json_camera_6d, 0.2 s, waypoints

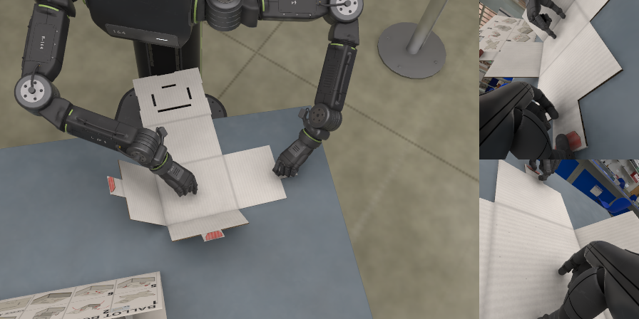R -155 72 1601, -5 45 89, 91 39 -14, 41, tips 11 3 105, 11 75 107, 5 37 61, -8 34 55, -18 33 49. L 134 34 1653, -4 64 76, 82 -42 39, 13, tips 13 -23 88, 14 -61 93, 5 -37 62, -8 -34 56, -18 -33 50. Base. Camera 1489, 6 -44 -90
{"right": {"position": [-0.155, 0.072, 1.601], "rotation": [0.415, -0.804, 0.427, 0.908, 0.393, -0.143], "gripper": 0.041, "thumb": [0.011, 0.003, 0.105], "index": [0.011, 0.075, 0.107], "middle": [0.005, 0.037, 0.061], "ring": [-0.008, 0.034, 0.055], "little": [-0.018, 0.033, 0.049]}, "left": {"position": [0.134, 0.034, 1.653], "rotation": [-0.571, -0.642, 0.512, 0.820, -0.415, 0.394], "gripper": 0.013, "thumb": [0.013, -0.023, 0.088], "index": [0.014, -0.061, 0.093], "middle": [0.005, -0.037, 0.062], "ring": [-0.008, -0.034, 0.056], "little": [-0.018, -0.033, 0.050]}, "base": [0.000, 0.000, 0.000]}

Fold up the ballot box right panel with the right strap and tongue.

{"right": {"position": [-0.157, 0.078, 1.612], "rotation": [0.414, -0.806, 0.423, 0.908, 0.397, -0.132], "gripper": 0.049, "thumb": [0.012, -0.002, 0.105], "index": [0.013, 0.081, 0.106], "middle": [0.005, 0.037, 0.060], "ring": [-0.008, 0.034, 0.054], "little": [-0.018, 0.033, 0.049]}, "left": {"position": [0.133, 0.037, 1.657], "rotation": [-0.573, -0.642, 0.509, 0.818, -0.413, 0.400], "gripper": 0.014, "thumb": [0.015, -0.021, 0.092], "index": [0.013, -0.059, 0.092], "middle": [0.005, -0.037, 0.062], "ring": [-0.009, -0.034, 0.056], "little": [-0.017, -0.033, 0.050]}, "base": [0.000, 0.000, 0.000]}
